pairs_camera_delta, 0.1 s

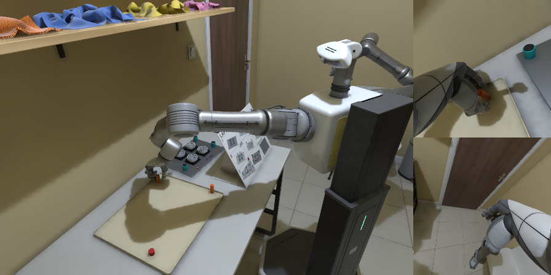R 802 -368 1503, 5 87 49, -46 -42 79, 104, tips 9 -10 133, 25 112 135, 7 113 135, -11 113 131. L -242 201 1259, 5 87 49, 95 11 -29, 34, tips 14 -26 134, 25 -76 135, 7 -76 135, -11 -43 71. Base. Camera 819, -5 -87 -49

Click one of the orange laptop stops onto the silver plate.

R: position x=+0 y=+0 z=+0 rotation rx=+0.0 ry=+0.0 rz=+0.1 | L: position x=+0 y=+0 z=+0 grip=-4 thumb thumb_x=+0 thumb_y=-3 thumb_z=+0 index index_x=+0 index_y=+4 index_z=+0 middle middle_x=+0 middle_y=+3 middle_z=+0 ring ring_x=+0 ring_y=+0 ring_z=+0 | base forward=+0 left=+0 turn_left=+0.0
